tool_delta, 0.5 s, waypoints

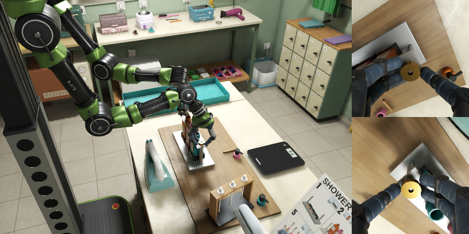R 83 839 957, -2 100 0, -93 -2 36, 25, tips 0 -22 145, 12 21 146, -12 21 147. L 16 839 1187, 0 100 0, 30 0 95, 22, tips 0 21 145, 12 -20 147, -12 -17 146. Base. Camera 1006, -2 59 81, 100 3 0

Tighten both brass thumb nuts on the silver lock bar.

R500499500501500459501t500499500i500500500m500500500 L502499500500501450499t500498499i500500500m500501501 B500500500
